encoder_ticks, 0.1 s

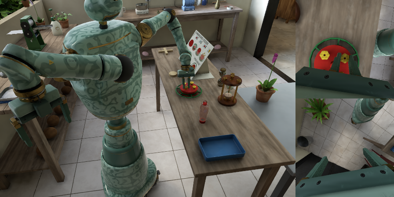R joints 103 -14 65 112 12 145 19, 307 -453 446, 0 0 -100, 0 100 0, 110. L joints 47 104 -103 111 -76 22 -69, 206 492 66, 24 -25 -94, -72 -70 0, 23. Torso joints 437. Base. Camera 813 -573 845, -55 60 -58, 76 65 -5
3215,1884,2786,3325,2189,3694,2263,110,2587,3229,878,3311,1186,2293,1264,23,437,0,0,2048

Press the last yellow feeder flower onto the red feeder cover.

3215,1884,2786,3325,2189,3694,2263,110,2586,3223,874,3304,1190,2287,1262,0,437,0,0,2048
